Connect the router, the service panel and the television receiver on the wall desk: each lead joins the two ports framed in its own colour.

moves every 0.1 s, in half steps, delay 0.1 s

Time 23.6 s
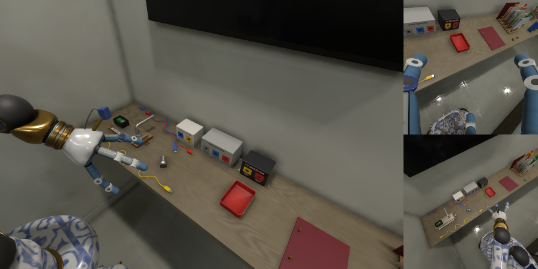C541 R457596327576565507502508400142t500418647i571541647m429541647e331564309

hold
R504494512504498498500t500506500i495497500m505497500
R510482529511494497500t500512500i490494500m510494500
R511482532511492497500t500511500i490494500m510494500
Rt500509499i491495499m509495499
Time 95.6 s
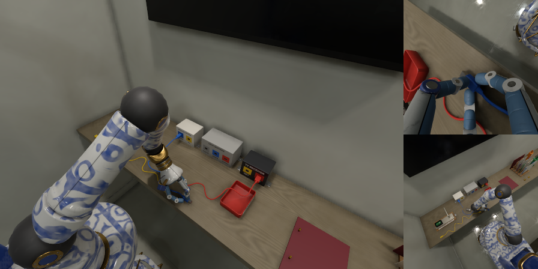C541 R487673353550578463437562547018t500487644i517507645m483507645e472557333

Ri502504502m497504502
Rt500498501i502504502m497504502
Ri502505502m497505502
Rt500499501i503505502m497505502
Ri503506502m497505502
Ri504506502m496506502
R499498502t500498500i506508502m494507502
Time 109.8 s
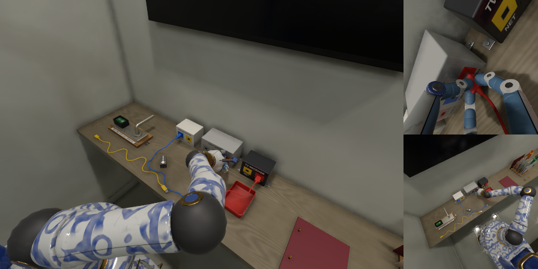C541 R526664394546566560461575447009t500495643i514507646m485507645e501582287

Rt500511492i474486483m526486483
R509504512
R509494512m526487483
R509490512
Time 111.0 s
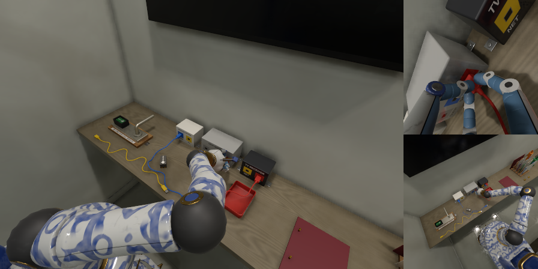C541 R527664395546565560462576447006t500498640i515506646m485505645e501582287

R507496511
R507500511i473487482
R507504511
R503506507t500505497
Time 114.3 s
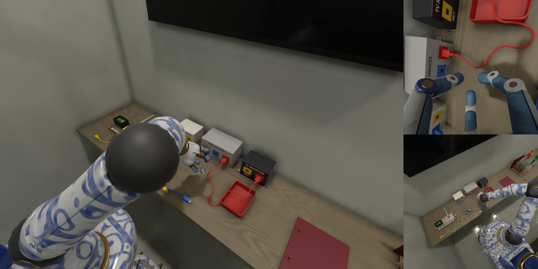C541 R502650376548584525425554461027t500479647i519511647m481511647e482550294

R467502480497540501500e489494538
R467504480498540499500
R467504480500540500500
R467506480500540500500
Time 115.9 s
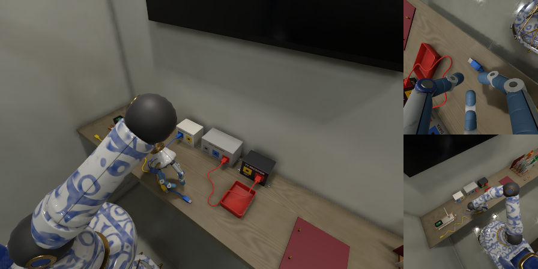C541 R480657359549580465435560546027t500479647i519511647m481511647e478556323

R498520487
R499510495
hold
hold
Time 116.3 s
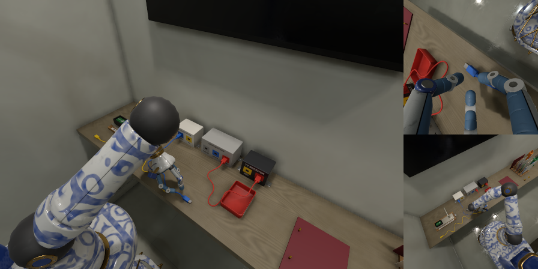C541 R480661357550579464437561547027t500479647i519511647m481511647e479558325

R509514496500498500500
R520530491500496500500
R527542486
R527544486500498500500
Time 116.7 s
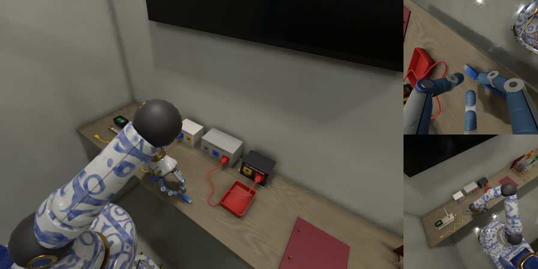C541 R483665355550579464436562546027t500479647i519511647m481511647e480560325

R522538487500498500500
R515530490e517522499
R509518493
R507512497
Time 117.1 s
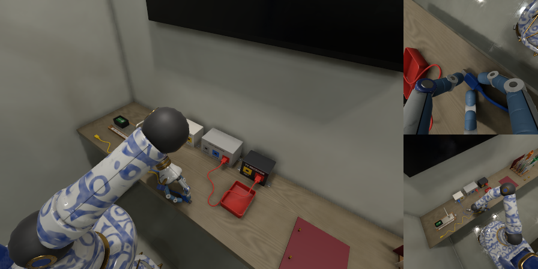C541 R487672353550579465435562545027t500479647i519510646m481510646e483565326

R504508498
Ri500502501
Rt500506499i497501501m503500501
Ri497501501
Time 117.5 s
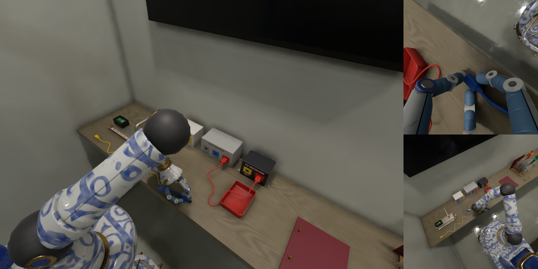C541 R487673353550579465435561545024t500479647i518508645m482508645e484565326

Rt500506500i497501501m503501501
Rt500504500i496501501m504500501
Rt500504500i499502501
Rt500501499m501502500
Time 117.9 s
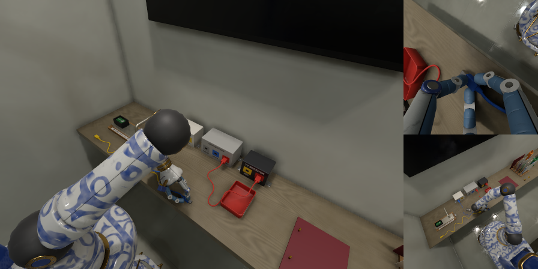C541 R487673353550579465435561545014t500486647i515506646m486506646e484566326

Rt500507496i490497495m510497495
Rt500514492i480491488m519492488
Rt500518490i475488483m525488483
hold
Rt500515491i476490484m524490484
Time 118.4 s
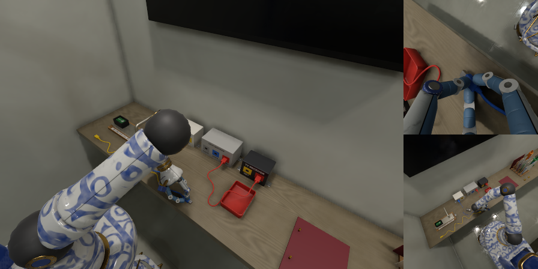C541 R487673353551579465436562545008t500491644i513504645m487504645e484566326

Rt500514492
Rt500513493i475491484m525491484
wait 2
R502490501
R502474504
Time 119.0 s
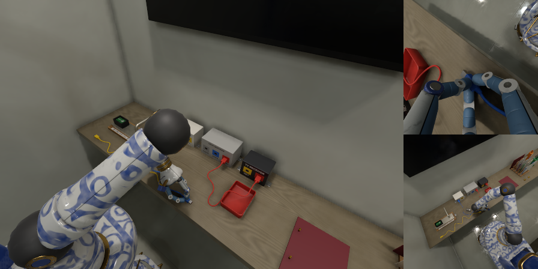C541 R487673353551578465436562545007t500493643i513504645m487504645e484566326

R504452509500494500500t500510494i474491483m526491483
R507438516500486500500
R511438521500474500500e482456468
R513448522500466500500t500508495i473491482m527491482
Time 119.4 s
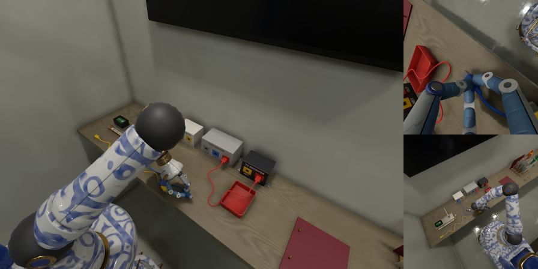C541 R488664355552579467434562542005t500495642i513505645m487504645e481559322

R513460522500462500500
R513468522500460500500
R514474523500460500500t500507496
R515478525500460500500i473492482m527492482e493480468
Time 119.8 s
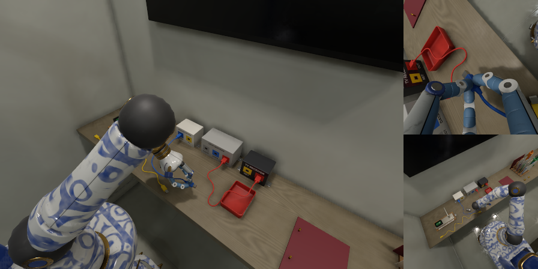C541 R491655360559579482425562523005t500495642i513505645m487504645e477551316

R516482528502460501500e496486467
R516484528502460501500i472492482m528492481e498488468
R519488527501460498500e499490471
R518494529501462498500i472492481
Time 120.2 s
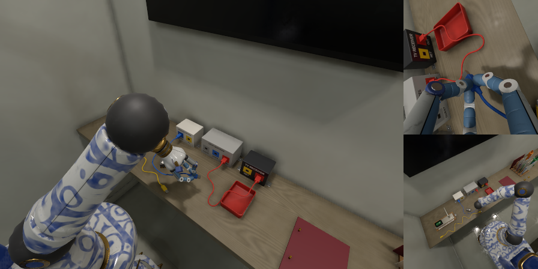C541 R494651366561579499421561500005t500495642i513505645m487505645e476548309

R519498530503460499500t500506496
R519502530503460499500t500506497
R521506531501460498500
R521510531502460497500t500505497
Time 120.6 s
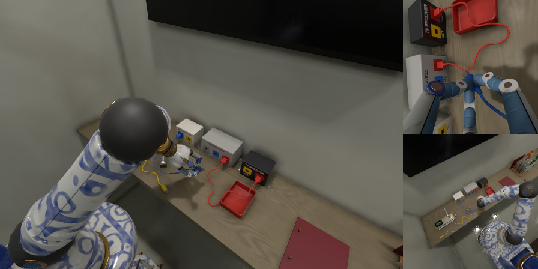C541 R498651373559579517424562479005t500495642i513505645m487505645e477547304

R521512531503462495500m529493481e523518477
R520516528505462496500i471493481e528524477
R521518531506460494500t500505498e531528476
R522520529506460494500t500504498i472493481m528493481e532530477
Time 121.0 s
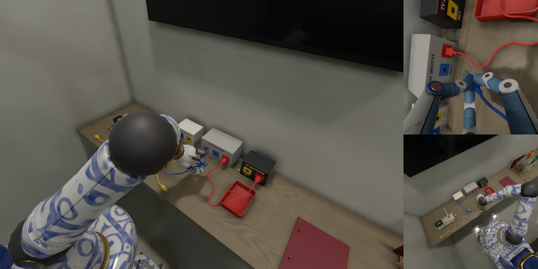C541 R502653380554577534435564459005t500495642i513505645m488505645e481550300

R522524529506460494500e535536477
R524526533506462494500e536544479
R527530537506468494500i471493481m529493481
R529532541508476495500t500503499
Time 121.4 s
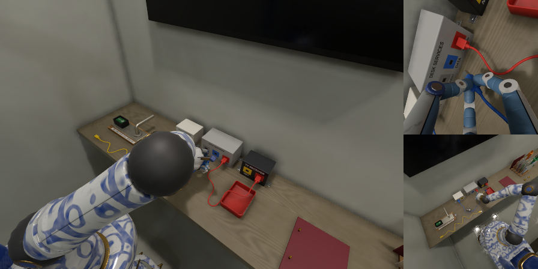C541 R506658387545574550451568445005t500495642i513505645m487505645e488557296

R527526540
R523518532503496499500m529494481
R512508519
Rt500503499i471494481
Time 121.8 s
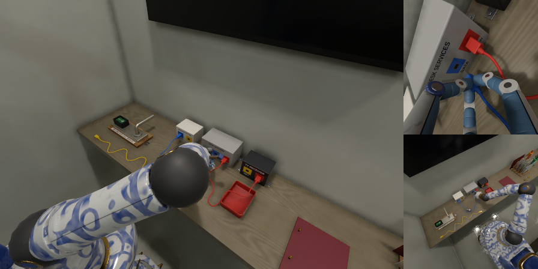C541 R511663395540571557459570442006t500495643i513505645m487505645e493566298

Rt500502499
R500500500
R502500501503500499500
R502502508509500493500
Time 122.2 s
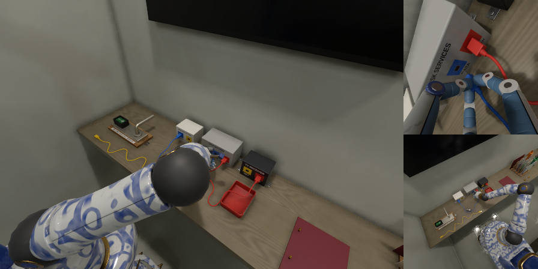C541 R512664396541571558459571442006t500495643i513505645m487505645e494567298

R502502515514502488500t500501499m529494480
R504500516
R506498513505500496500t500501500
R505498510i470494480
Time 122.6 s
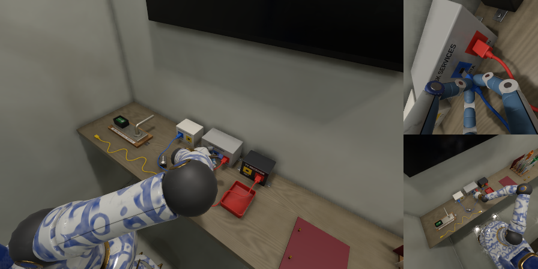C541 R513664399545564562463576447006t500494643i513505645m488505645e497573297

R507500509t500501500m530495480
R505500508
R505500508
R505500508
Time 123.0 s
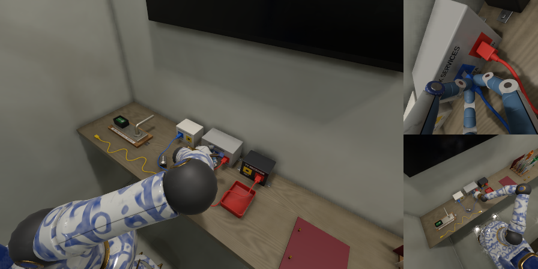C541 R514664401545564562463577448006t500494643i513505645m488505645e497573298

R507500509
R508502510t500500501
R507502509
R507502511
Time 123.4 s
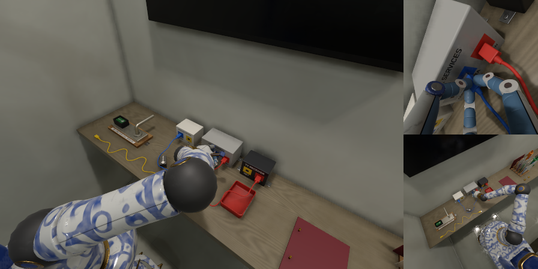C541 R515664402545564562463577447006t500494643i513506645m487505645e497574300

R509502512
R509506512
R508510510t500499500
R507510509t500511491i477487484m524488484
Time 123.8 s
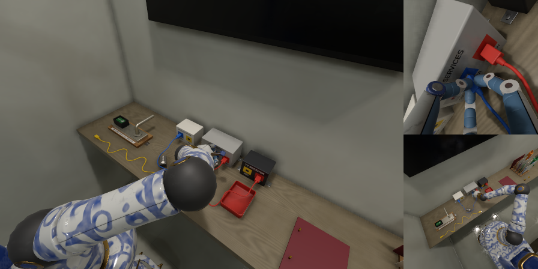C541 R515664403545564562463577447007t500495644i513507645m487506645e497574301

R508508510
R508500510t500512492i477488485
R508492510t500511494
Rt500509495
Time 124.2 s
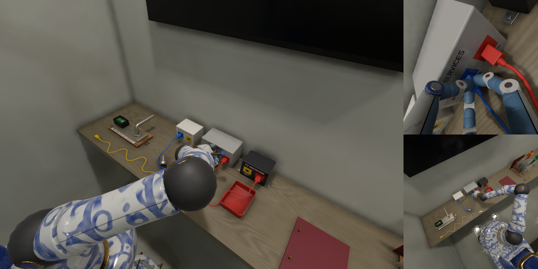C541 R516664404545564562463577447005t500496641i513505644m487505644e497574301

Ri476489484
R507506509t500506496i475489483m525488483
R507514509
R507514509t500505497
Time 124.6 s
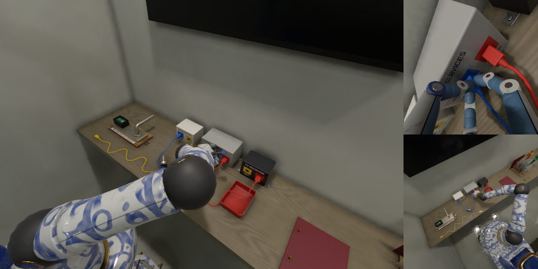C541 R516663404545564562463577447004t500498640i513506644m487505645e497574301

R508512510t500508495i476488484m523489484
R507502511i476489485
R507496511
R507494511
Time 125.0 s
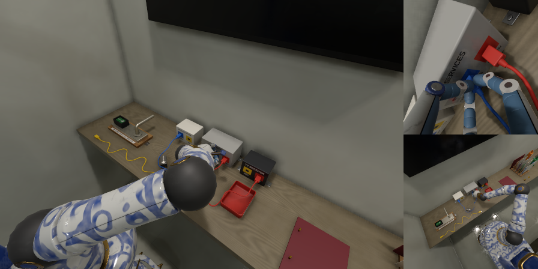C541 R516664404545564562463577447004t500498640i513506645m487505644e497574301

R507496511t500507496i476488484m523488484
R507502511m524487484
R507506509t500505497
R502506501
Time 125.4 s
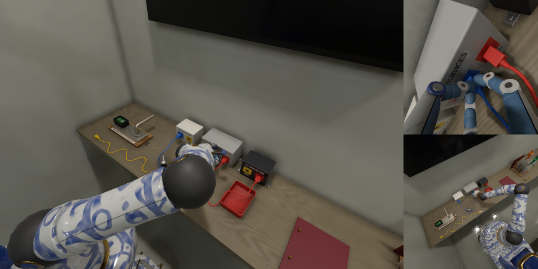C541 R516663404545564562463577447003t500500639i513506645m488506645e497573301

R499504495
R498502496m524489484
Ri475490484
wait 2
Rt500504498i487495493m513495493
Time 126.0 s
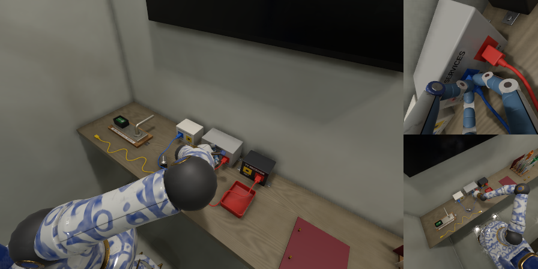C541 R516664403545564563463577448004t500497641i513504645m487504645e497574300

R498500503t500501500i499500500m501500500
Rt500499500i501500500m499500500
Rt500498500i501501500m499501500
Rt500497500i501501499m498501499
Rt500497500i501501499
Rt500489503i503504500m496504501
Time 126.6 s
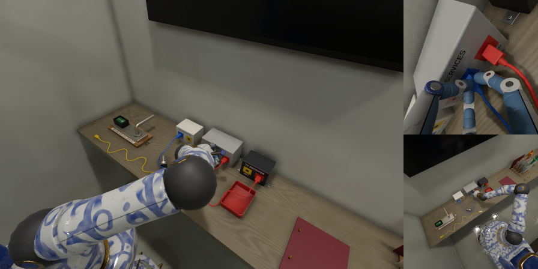C541 R515664404545564562463577448009t500495641i517505645m486505645e497574301

Rt500488504i504506501
Rt500489504i504507501m497504501
R497492493499504502500t500493503i501503501m499503501
R494482487495508504500t500493503i499500501m499502501
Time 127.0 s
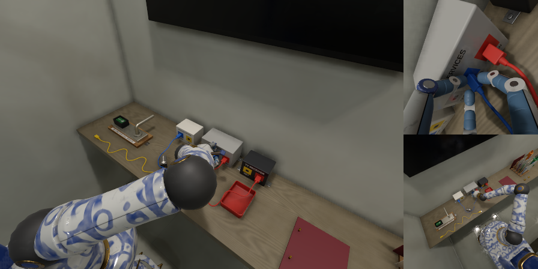C541 R515664404545564562463577448023t500485644i520511646m482509646e497574301

R485468479492514505500t500493503
R475456471490518508500t500498501
R463452464491526511500
R451452461491532511500t500501499
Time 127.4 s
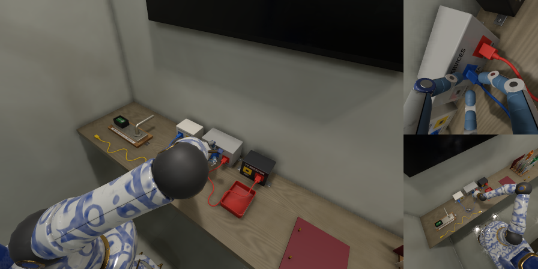C541 R513658399548568555456573448029t500477647i519511647m481510647e492564301

R439462461490536508500
R430472465491538507500
R430486470494538506500e468476537
R430494472496540507500e475488541
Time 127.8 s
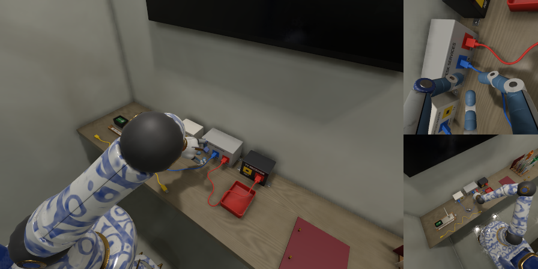C541 R501650391555574539440567457028t500478646i519511647m481510647e481552305

R434500474497540505500e478496548
R436504478496540502500e480500553
R441508478496540502500e483506555
R446510482498540503500e487512553
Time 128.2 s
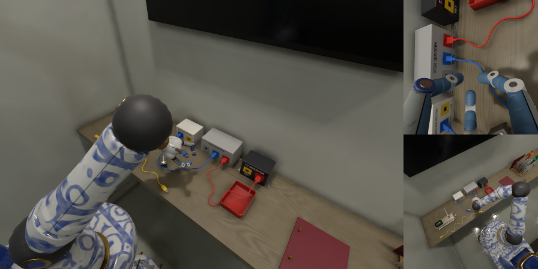C541 R488650385561576522428565475028t500478646i519511647m481510647e477550314

R450510482498538503500
R455512482498538503500
R460512485498540503500
R463512485499540502500
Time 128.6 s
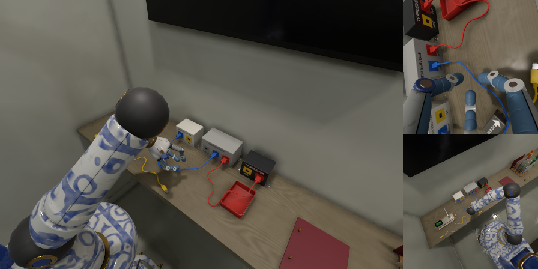C541 R478652380563577504423563496028t500478646i519511647m481510647e474553324

R464514486499540502500
R467514485499538502500e495524539
R469514486499538502500e498526534
R470512487499538502500e496524530
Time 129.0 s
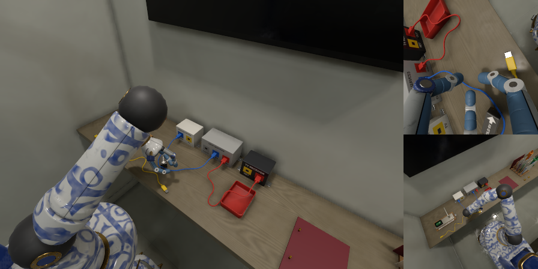C541 R469655376560578484424562520028t500478646i519511647m481510647e472558335

R470512487499540502500e495522527
R472514488500540500500e496522526
R475514487500538500500
R473514486499538502500e475498522
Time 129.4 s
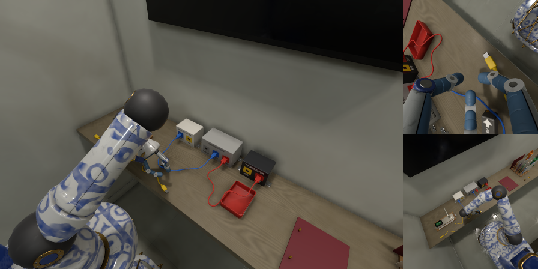C541 R464657373554579470432562539028t500478646i519511647m481510647e471562339

R477512488499536502500e444470523
R479510492500530500500e432462520
R485506493500522500500e445472514
R490504494500518500500e462482510
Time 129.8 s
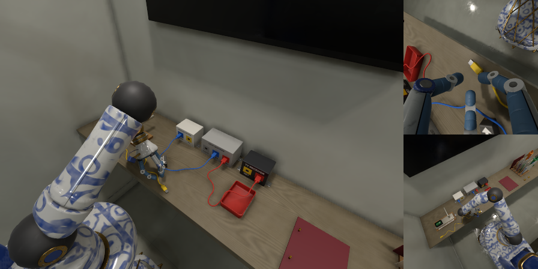C541 R459660371545579457443562554028t500478646i519511647m481510647e462558344

Re478490505
R498500499500504500500
hold
hold
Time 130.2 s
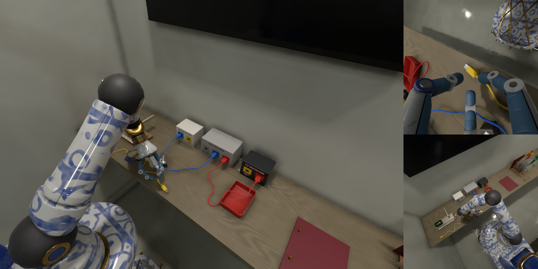C541 R457660370541579454448562559028t500478646i519511647m481510647e456556345

R509514496500498500500
R518532490
R524542484500498500500e502510508
R523544481e494508510
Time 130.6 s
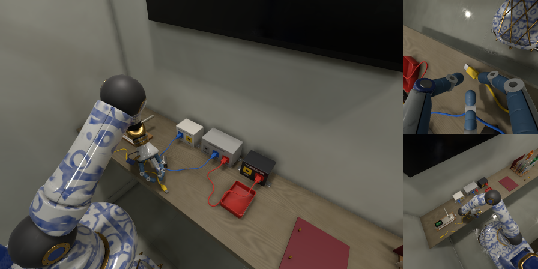C541 R459664369541579454448562559028t500478646i519511647m481510647e457557346

R516536484e494506510
R512528488e495504509
R508518491e495502504
R504512493e496502502
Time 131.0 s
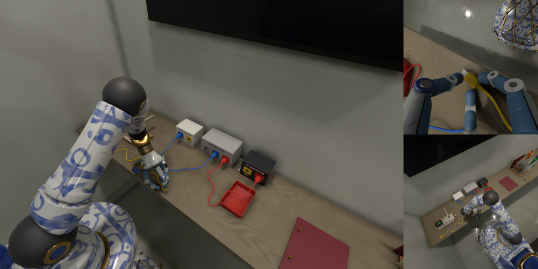C541 R463671366541579454448562558028t500478646i519511647m481510647e456559348

hold
Ri501503501m499503501
Rt500504500i497500501m503501501
hold
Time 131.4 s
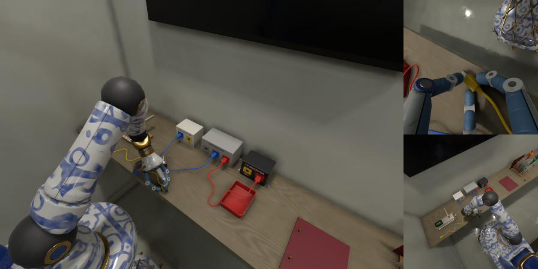C541 R463673365541579454448562559025t500478646i518508646m482508646e455559348

R503504499t500504500i496500501m504501501
Rt500504500i496500501m504500501
Rt500504500i500503501m499503501
Rt500504500
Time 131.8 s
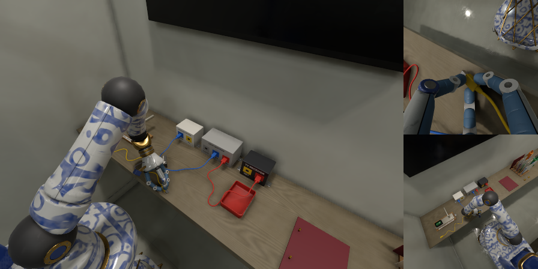C541 R463673365541579454448562559015t500484646i515505646m486506646e456559348

Rt500504500
Rt500504500m499503501
Rt500506497i490497496m509497497
Rt500513492i481491489m519492490
Rt500518488i473487482m526487483
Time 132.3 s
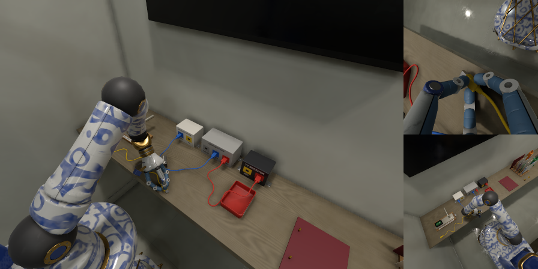C541 R464673365541579454448562559011t500489646i514505646m486506645e456559348

hold
Rt500514492i474490483m524490484
Rm525491484
Rt500512494m525491483
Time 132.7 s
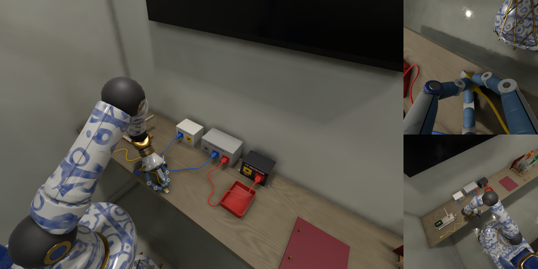C541 R464673365542578454448562558007t500493643i513503645m487503645e455559349

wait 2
R507498497501494503500
R517490494502488504500t500511494m526492483
R531476491503482502500i473491482
R541462485503476502500
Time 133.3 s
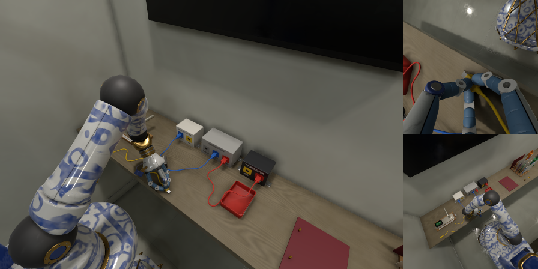C541 R466671364543579457444561556006t500494643i513503645m487504645e456558347

R553452481502470504500t500509495i473492482m527491482
R566446476502464504500i472492482
R573446471502464501500m527492482
R578448467500464500500t500508495i472492481
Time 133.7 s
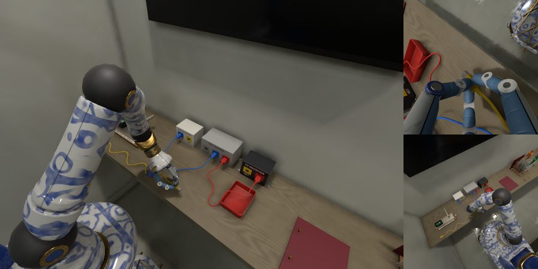C541 R478661360550581469431559543006t500494643i513504645m487504645e456547335

R584452464500464500500
R590456463500464500500m528492481
R593464465500466500500
R595472470500466500500t500507496
